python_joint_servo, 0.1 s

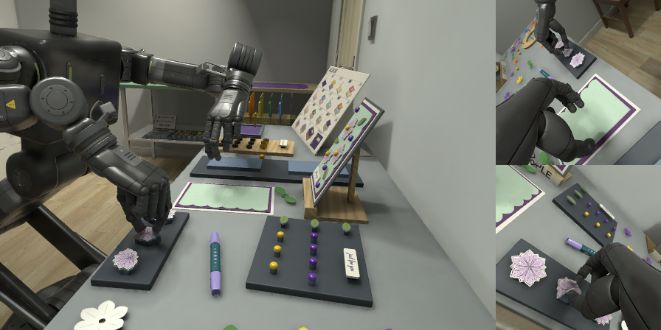R joints 67 80 -58 120 65 -59 33, 479 -336 42, 3 0 -100, 98 19 3, 4, tips 14 34 123, 16 62 125, 7 45 63, -10 42 56, -22 42 52. L joints 90 18 -69 85 96 -74 -29, 497 -53 92, 0 0 -100, 5 100 0, 49, tips 15 -15 125, 24 -79 125, 6 -79 126, -10 -40 66, -22 -39 59. Torso joints 181. Base. Camera 777 -786 325, -27 91 -32, 96 29 3
right.servo_j([1.173, 1.401, -1.013, 2.103, 1.143, -1.029, 0.570])
right.gripper.move(0.004)
right.move_thumb(0.014, 0.034, 0.123)
right.move_index(0.016, 0.062, 0.125)
right.move_middle(0.007, 0.045, 0.063)
right.move_ring(-0.010, 0.042, 0.056)
right.move_little(-0.022, 0.042, 0.052)
left.servo_j([1.562, 0.307, -1.203, 1.488, 1.674, -1.294, -0.498])
left.gripper.move(0.049)
left.move_thumb(0.015, -0.015, 0.125)
left.move_index(0.024, -0.079, 0.125)
left.move_middle(0.006, -0.079, 0.126)
left.move_ring(-0.010, -0.040, 0.066)
left.move_little(-0.022, -0.039, 0.059)
torso.move(0.181)
base.move(0.000, 0.000, 0.000)

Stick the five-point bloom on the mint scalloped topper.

right.servo_j([1.172, 1.399, -1.015, 2.100, 1.147, -1.031, 0.566])
right.gripper.move(0.000)
right.move_thumb(0.016, 0.040, 0.121)
right.move_index(0.017, 0.053, 0.122)
right.move_middle(0.007, 0.044, 0.072)
right.move_ring(-0.010, 0.040, 0.064)
right.move_little(-0.021, 0.039, 0.058)
left.servo_j([1.563, 0.307, -1.203, 1.488, 1.675, -1.295, -0.498])
left.move_middle(0.006, -0.079, 0.125)
left.move_ring(-0.010, -0.041, 0.066)
left.move_little(-0.021, -0.039, 0.060)
